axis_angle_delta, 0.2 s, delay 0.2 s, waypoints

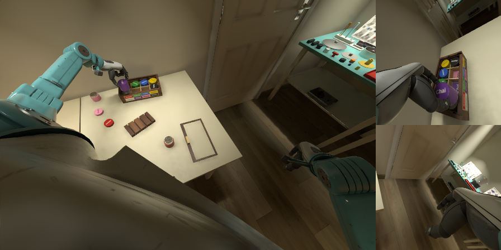R 446 -200 142, 1 0 -100, 99 -10 1, 33, tips 16 14 124, 15 79 125, 6 44 74. L 439 650 138, 0 0 -100, -100 4 0, 28, tips 16 -17 124, 15 -75 126, 7 -45 63. Base. Head 31 57. Camera 121 36 619, 46 28 -84, 52 -85 0

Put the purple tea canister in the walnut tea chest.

right position: 0.0 -0.1 0.0; gripper: 3.3; thumb: 0.0 0.0 0.0; index: 0.0 0.0 0.0; middle: 0.0 0.0 0.0
left position: -0.1 0.0 0.1; rotation: -0.58 -0.54 -0.61 0.7; gripper: 1.3; thumb: 0.2 -1.3 -0.2; index: 0.1 1.2 -0.2; middle: 0.0 0.1 0.0
base: -0.5 0.5 -0.9
